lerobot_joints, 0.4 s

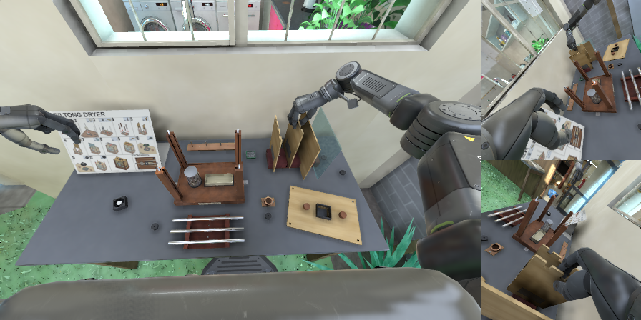R joints 83 35 -95 44 138 -77 -91, 570 -240 243, 0 13 -99, 0 99 13, 0, tips 15 38 124, 24 53 125, 7 54 125, -10 41 57, -21 39 52. L joints 93 94 -87 94 131 -69 -61, 379 449 373, 12 -17 -98, -56 80 -20, 40, tips 15 -19 124, 24 -74 126, 6 -74 125, -10 -40 66, -22 -39 60. Torso joints 370. Base. Head -2 54. Camera 67 -1 712, 58 -2 -81, -3 -100 0
{"right_j1.pos": 83.4, "right_j2.pos": 35.5, "right_j3.pos": -95.2, "right_j4.pos": 44.5, "right_j5.pos": 138.0, "right_j6.pos": -76.5, "right_j7.pos": -91.1, "right_grip.pos": 1, "right_thumb_x.pos": 15.4, "right_thumb_y.pos": 38.1, "right_thumb_z.pos": 124.2, "right_index_x.pos": 24.2, "right_index_y.pos": 53.3, "right_index_z.pos": 125.4, "right_middle_x.pos": 6.8, "right_middle_y.pos": 53.8, "right_middle_z.pos": 125.1, "right_ring_x.pos": -9.6, "right_ring_y.pos": 41.1, "right_ring_z.pos": 57.4, "right_little_x.pos": -21.1, "right_little_y.pos": 39.5, "right_little_z.pos": 52.4, "left_j1.pos": 93.4, "left_j2.pos": 94.1, "left_j3.pos": -87.2, "left_j4.pos": 93.8, "left_j5.pos": 131.5, "left_j6.pos": -68.9, "left_j7.pos": -61.0, "left_grip.pos": 41, "left_thumb_x.pos": 15.3, "left_thumb_y.pos": -19.4, "left_thumb_z.pos": 124.4, "left_index_x.pos": 23.9, "left_index_y.pos": -74.2, "left_index_z.pos": 125.9, "left_middle_x.pos": 6.2, "left_middle_y.pos": -73.9, "left_middle_z.pos": 125.2, "left_ring_x.pos": -10.0, "left_ring_y.pos": -39.9, "left_ring_z.pos": 66.2, "left_little_x.pos": -21.6, "left_little_y.pos": -39.3, "left_little_z.pos": 59.7, "t1.pos": 370.0, "forward.pos": 0.0, "left.pos": 0.0, "turn_left.pos": 0.0, "pan.pos": -1.9, "tilt.pos": 53.9}

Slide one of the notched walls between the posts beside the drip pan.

{"right_j1.pos": 84.8, "right_j2.pos": 36.0, "right_j3.pos": -94.6, "right_j4.pos": 45.4, "right_j5.pos": 137.4, "right_j6.pos": -77.6, "right_j7.pos": -89.5, "right_grip.pos": 0, "right_thumb_x.pos": 16.3, "right_thumb_y.pos": 47.2, "right_thumb_z.pos": 121.1, "right_index_x.pos": 22.7, "right_index_y.pos": 47.7, "right_index_z.pos": 123.3, "right_middle_x.pos": 6.2, "right_middle_y.pos": 49.0, "right_middle_z.pos": 122.9, "right_ring_x.pos": -10.6, "right_ring_y.pos": 42.0, "right_ring_z.pos": 56.7, "right_little_x.pos": -21.1, "right_little_y.pos": 40.5, "right_little_z.pos": 51.6, "left_j1.pos": 93.4, "left_j2.pos": 94.1, "left_j3.pos": -87.3, "left_j4.pos": 93.8, "left_j5.pos": 131.5, "left_j6.pos": -68.9, "left_j7.pos": -61.0, "left_grip.pos": 41, "left_thumb_x.pos": 15.3, "left_thumb_y.pos": -19.6, "left_thumb_z.pos": 124.4, "left_index_x.pos": 23.8, "left_index_y.pos": -74.3, "left_index_z.pos": 125.9, "left_middle_x.pos": 6.1, "left_middle_y.pos": -73.6, "left_middle_z.pos": 125.2, "left_ring_x.pos": -10.0, "left_ring_y.pos": -39.8, "left_ring_z.pos": 66.2, "left_little_x.pos": -21.4, "left_little_y.pos": -39.3, "left_little_z.pos": 59.8, "t1.pos": 370.0, "forward.pos": -0.2, "left.pos": 0.2, "turn_left.pos": 0.0, "pan.pos": -2.0, "tilt.pos": 53.9}
